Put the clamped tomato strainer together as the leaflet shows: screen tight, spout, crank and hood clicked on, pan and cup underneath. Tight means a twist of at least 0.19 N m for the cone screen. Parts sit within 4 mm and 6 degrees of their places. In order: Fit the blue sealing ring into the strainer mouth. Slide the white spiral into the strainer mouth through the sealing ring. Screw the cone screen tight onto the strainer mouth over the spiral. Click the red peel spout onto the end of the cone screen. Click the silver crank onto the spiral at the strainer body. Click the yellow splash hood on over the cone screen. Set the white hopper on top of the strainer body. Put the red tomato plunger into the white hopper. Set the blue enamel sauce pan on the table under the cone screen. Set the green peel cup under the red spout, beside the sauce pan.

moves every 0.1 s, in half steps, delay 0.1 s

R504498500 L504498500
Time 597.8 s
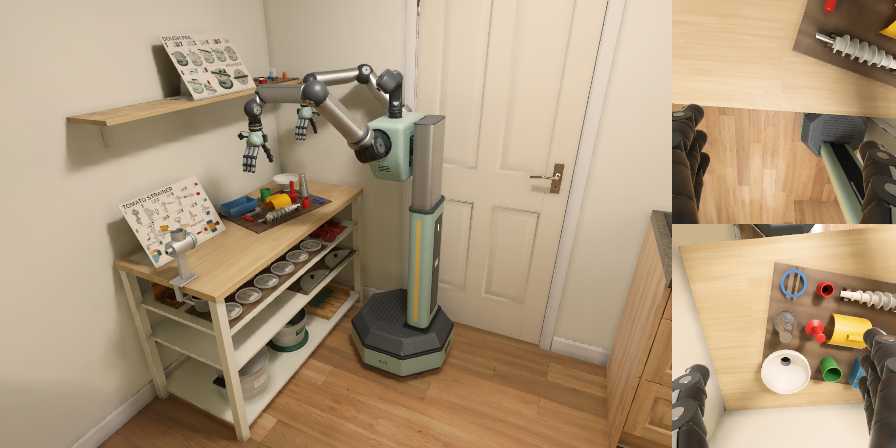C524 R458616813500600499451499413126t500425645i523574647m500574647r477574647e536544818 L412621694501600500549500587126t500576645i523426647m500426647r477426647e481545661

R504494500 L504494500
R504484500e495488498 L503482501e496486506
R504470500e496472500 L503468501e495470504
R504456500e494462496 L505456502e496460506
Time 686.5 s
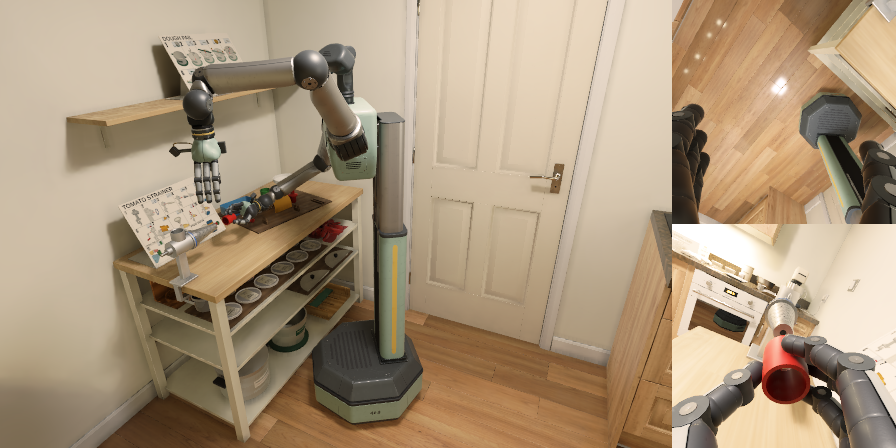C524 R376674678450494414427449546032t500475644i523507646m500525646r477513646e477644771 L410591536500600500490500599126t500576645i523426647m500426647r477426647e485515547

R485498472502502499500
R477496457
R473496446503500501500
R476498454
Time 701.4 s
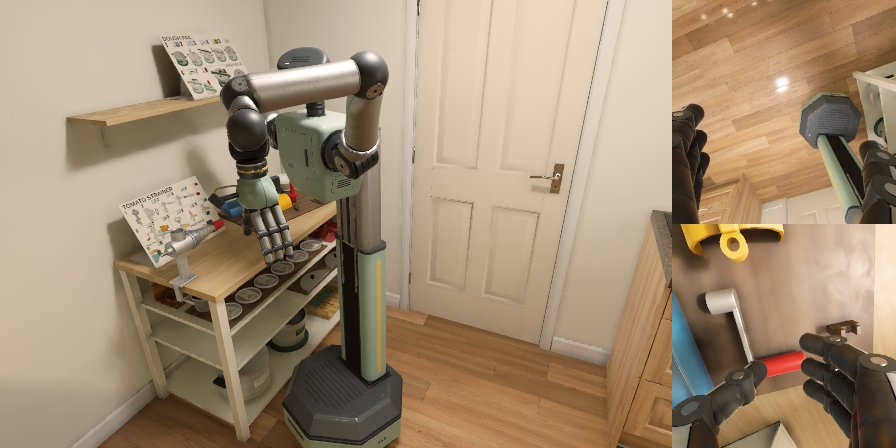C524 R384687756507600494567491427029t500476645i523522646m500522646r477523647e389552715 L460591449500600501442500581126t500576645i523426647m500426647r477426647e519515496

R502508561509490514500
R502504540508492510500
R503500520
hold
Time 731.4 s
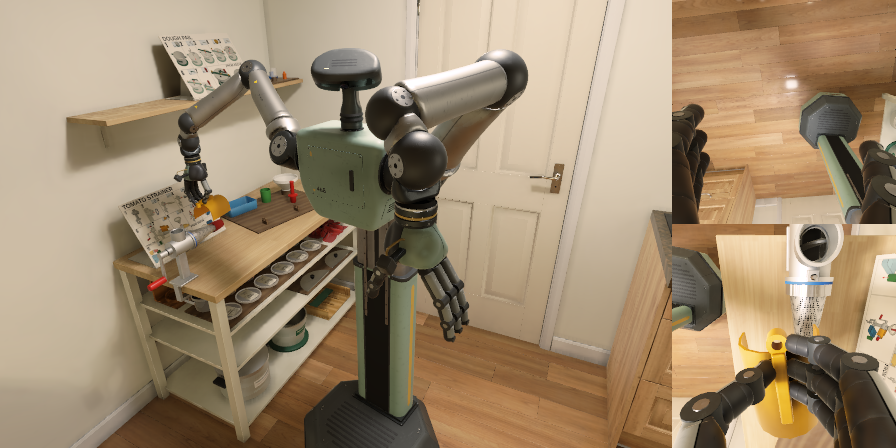C524 R359634632500600501410500543005t500485644i523510646m500508646r477509647e424527642 L529591388500600501423500564126t500576645i523426647m500426647r477426647e574514449

R436488478503512501500e447526484
R458490484501510502500e465512481
R483492494e483504489
Re492502497
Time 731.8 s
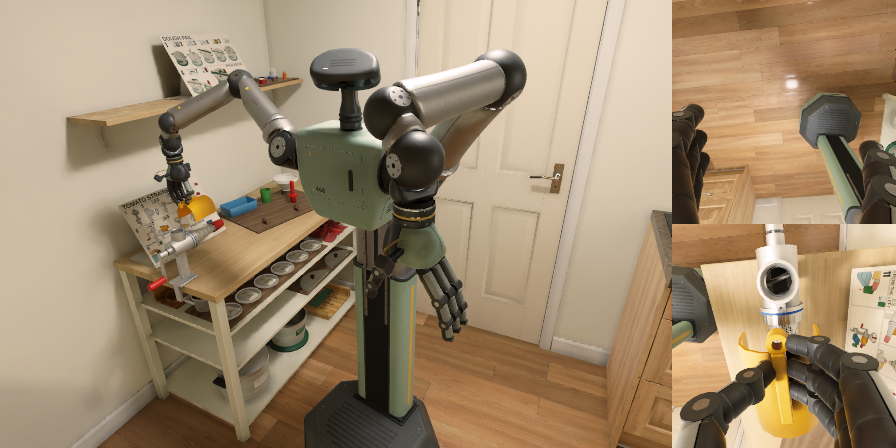C524 R346632627500600501414500551005t500485644i523510646m500508646r477509647e416531639 L528591389500600501423500564126t500576645i523426647m500426647r477426647e574514449

hold
R504498500
R502502499t500536477i500474486
R504516499503500501500
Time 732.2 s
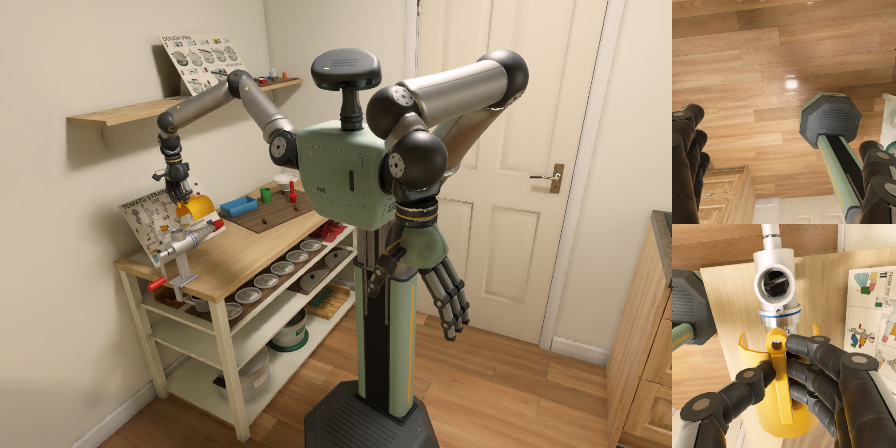C524 R347632627500600501414499551005t500485644i523510646m500508646r477509647e416531640 L529591389500600501423500563126t500576645i523426647m500426647r477426647e574514449

R506532500503500503500
R509548501501500504500
R509556501501500504500
R507558502
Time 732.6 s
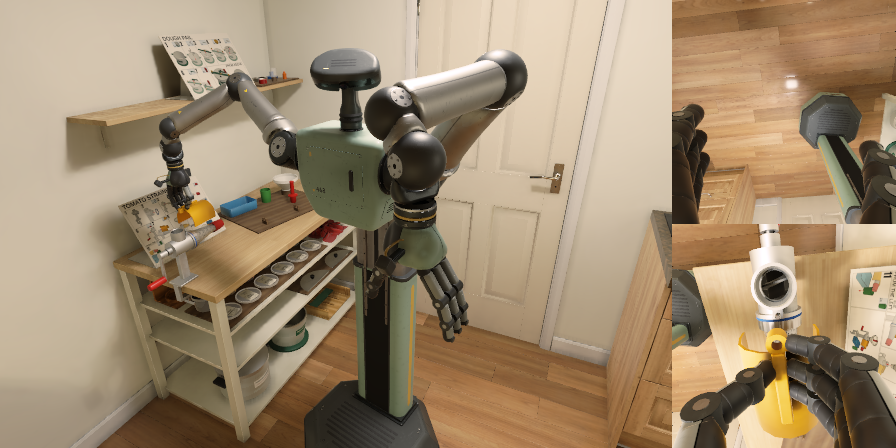C524 R348640627498600502414497551005t500485644i523510646m500508646r477509647e415536642 L529591389500600501423500564126t500576645i523426647m500426647r477426647e574514449

R504552500
R504542500
R503532501
R503516501
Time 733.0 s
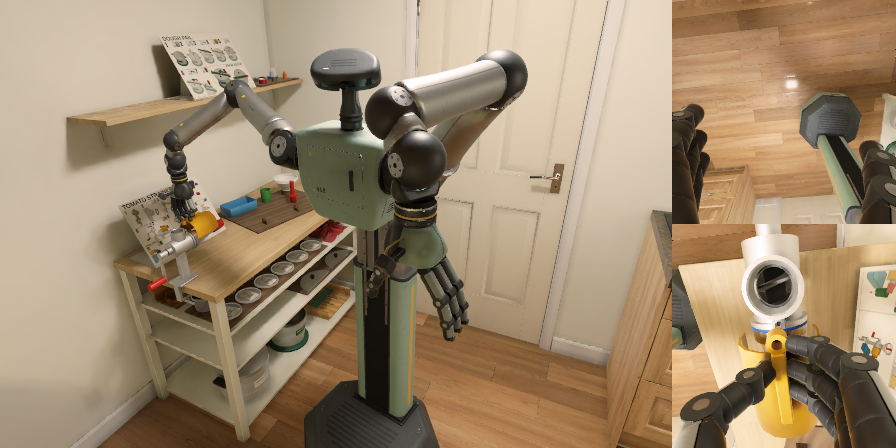C524 R348652627498600503414497551005t500485644i523510646m500508646r477509647e411541643 L528591389500600501423500564126t500576645i523426647m500426647r477426647e574514449

R504502500
R504498500i500474485m500483492
hold
hold
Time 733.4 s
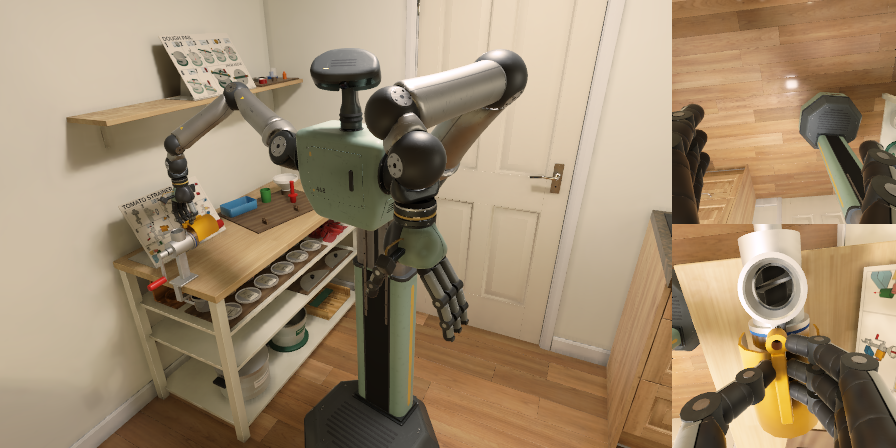C524 R348653627498600503414496551005t500485644i523510646m500508646r477509647e411541643 L529591389500600501423500564126t500576645i523426647m500426647r477426647e574514449

R502500499499502503500
R502504499
R503506501
R503506501
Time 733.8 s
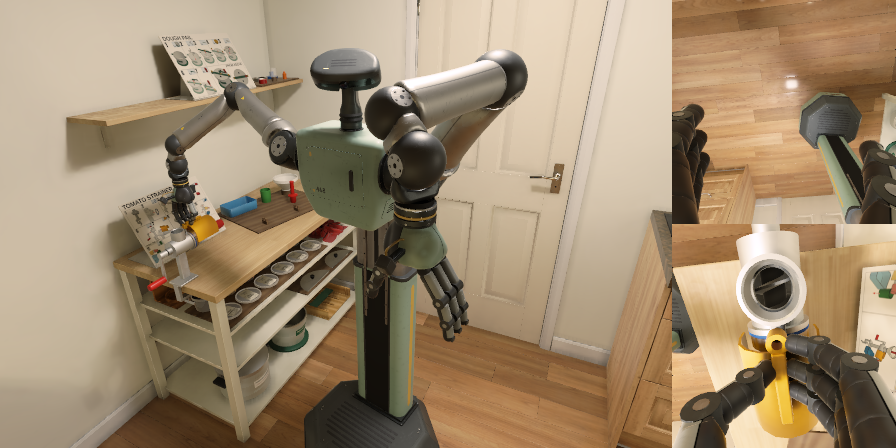C524 R348654627497600502414496552005t500485644i523510646m500508646r477509647e411542643 L529591389500600501423500564126t500576645i523426647m500426647r477426647e574514449

R502506499
R502508499
R504508500
R504508500
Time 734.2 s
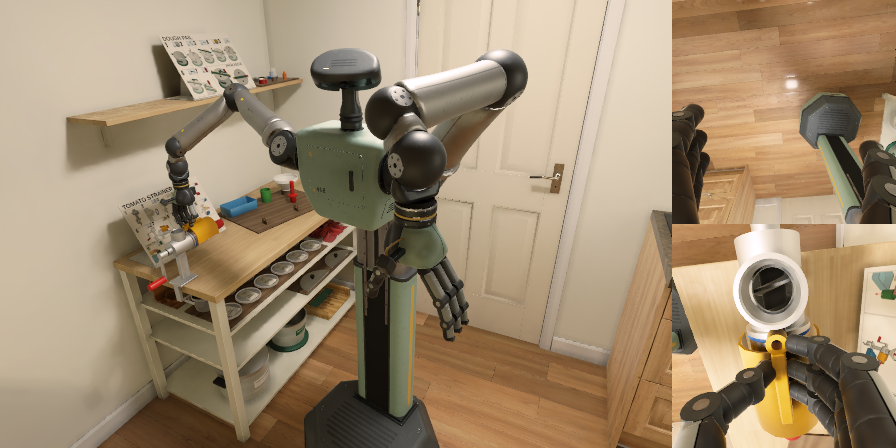C524 R348656627497600502414496551005t500485644i523510646m500508646r477509647e411543643 L529591389500600501423500564126t500576645i523426647m500426647r477426647e574514449

R504508500
R504506500
R504504499
Ri500473484
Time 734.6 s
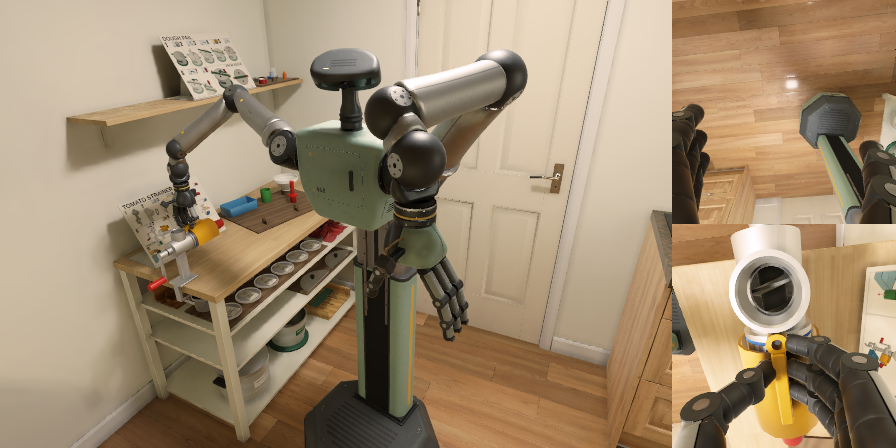C524 R348658627496600502414496552005t500485644i523510646m500508647r477509647e410544643 L529591389500600501423500564126t500576645i523426647m500426647r477426647e574514449

hold
R502498499
hold
hold
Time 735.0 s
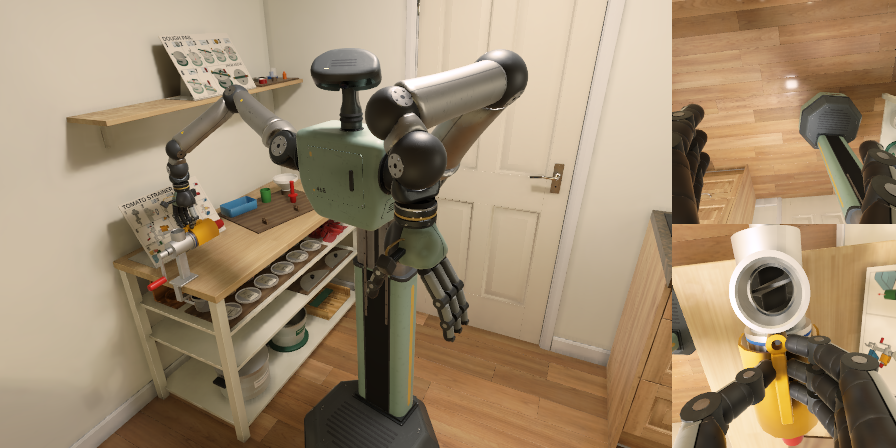C524 R347658627497600502414496552005t500485644i523510646m500508647r477509647e410544643 L528591389500600501423500564126t500576645i523426647m500426647r477426647e574514449

R504498500
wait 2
R504500499
R504504499
R504508499502500499500
R504514499
R504518500501500497500
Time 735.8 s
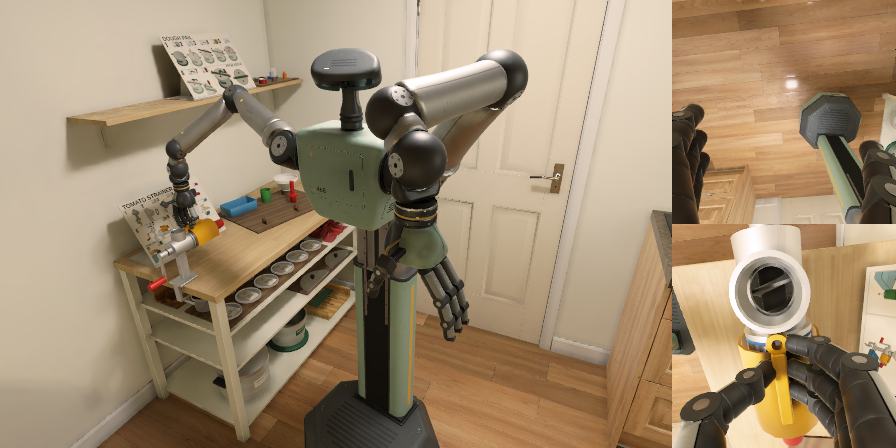C524 R348658627497600503415496552005t500485644i523510646m500508647r477509647e410544643 L529591389500600501423500564126t500576645i523426647m500426647r477426647e574514449

R504522500503500497500
R504522500t500537475i500478489m500479489r500478488
R506522500
hold
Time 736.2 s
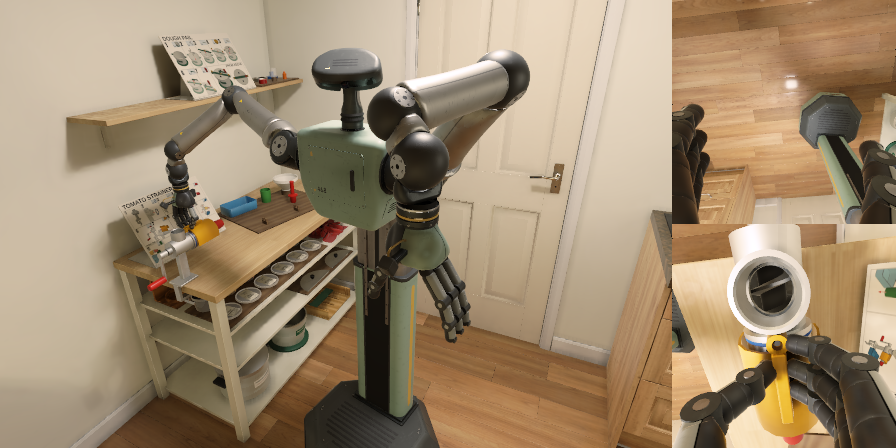C524 R348658627497600504415496552005t500486644i523510646m500509646r477509647e409545642 L529591388500600501423499564126t500576645i523426647m500426647r477426647e574514449

hold
R504520500
R504516500499500498500
R504512500
R504508500
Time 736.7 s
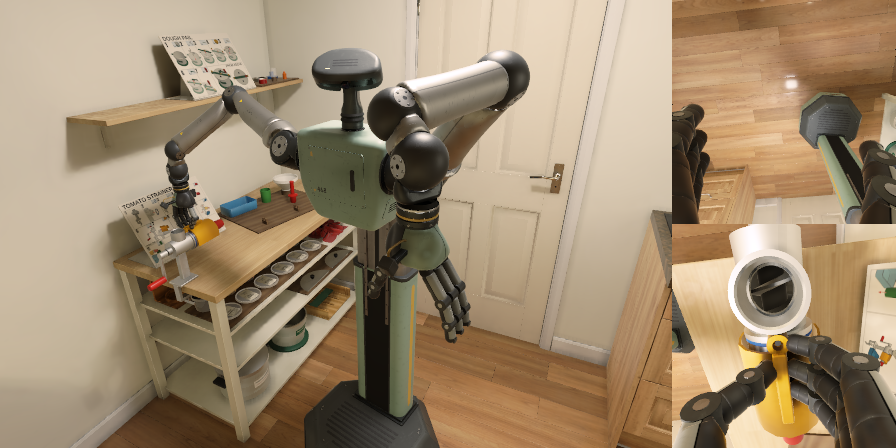C524 R348658627497600503415496552005t500486644i523511646m500509646r477510647e409544643 L529591388500600501423499564126t500576645i523426647m500426647r477426647e574514449

R504504500498500501500
R504500500
R504496500
R504492500497500499500
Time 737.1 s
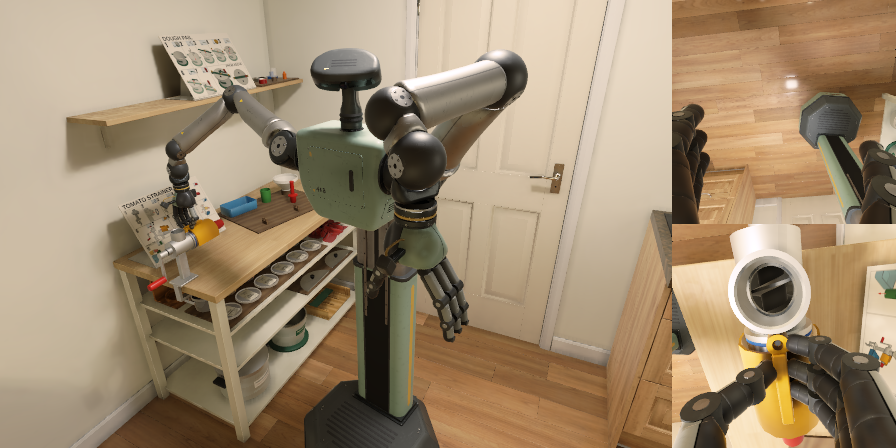C524 R348658627497600503415496552005t500486644i523511646m500509646r477510647e410544643 L529591389500600501423500564126t500576645i523426647m500426647r477426647e574514449

hold
hold
R506490500
hold
R504496500500500500500
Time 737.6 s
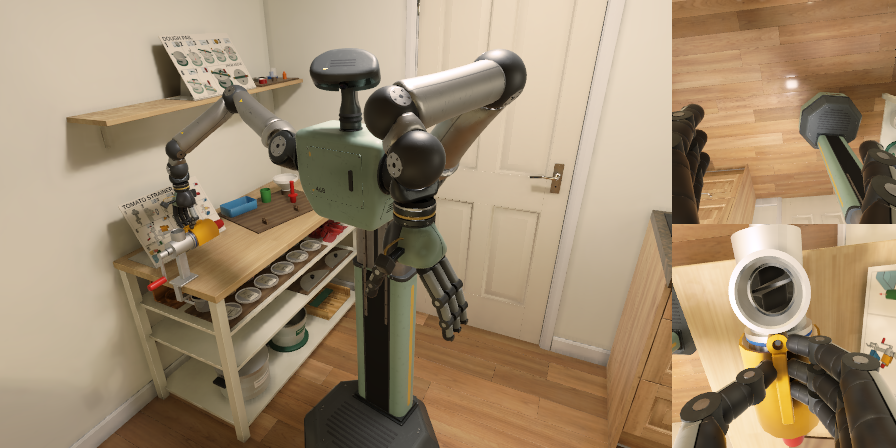C524 R348658627497600502414497552005t500486644i523511647m500509646r477510647e410544643 L528591389500600501423500564126t500576645i523426647m500426647r477426647e574514449

L506500500
hold
hold
hold
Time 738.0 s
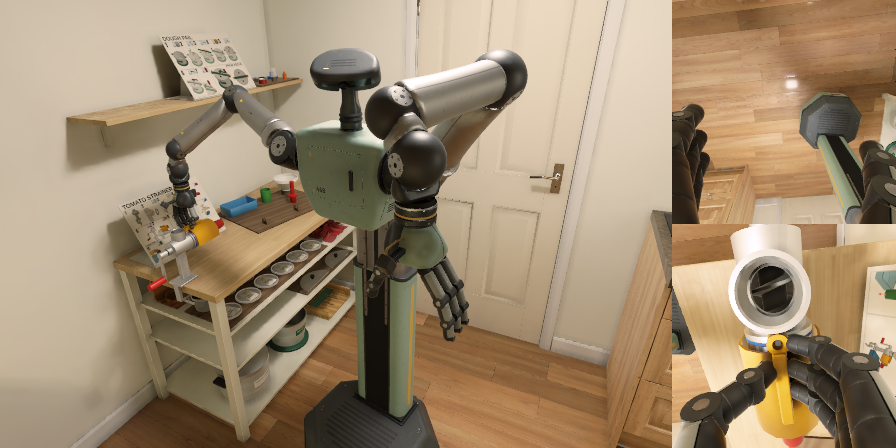C524 R348658627497600502414496552005t500486644i523511647m500509646r477509647e410544643 L529591389500600501423500564126t500576645i523426647m500426647r477426647e574514449

hold
Rt500524488i500486494m500487494r500486494
Rt500504498i500497499m500498499r500497499
Rt500499500i500501500m500501500r500501500
hold
Rt500500499
R504498500t500500499i500500499m500500499r500500499
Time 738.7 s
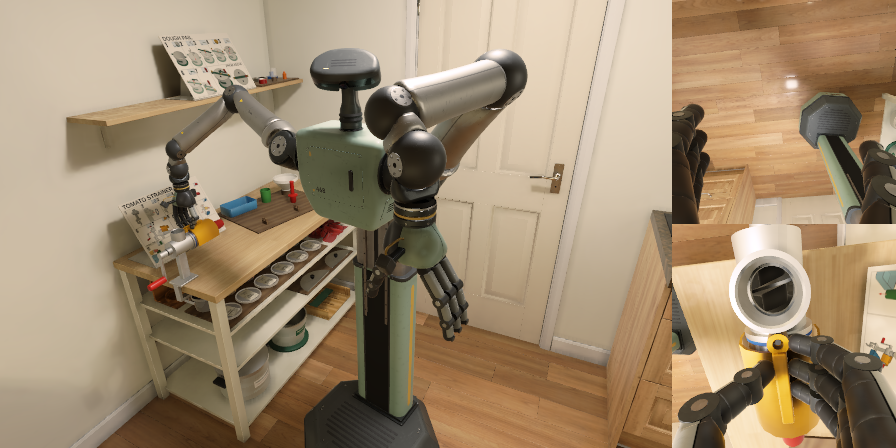C524 R348658627497600502414497552010t500483644i523513647m500511647r477512647e410544643 L529591389500600501423500564126t500576645i523426647m500426647r477426647e574514449

Rt500497499i500503499m500503499r500503499
Rt500491500i500510499m500511499r500511499
Rt500488501i500513500m500515500r500515500
Rt500491501i500509500m500511500r500511500
Rr500505500
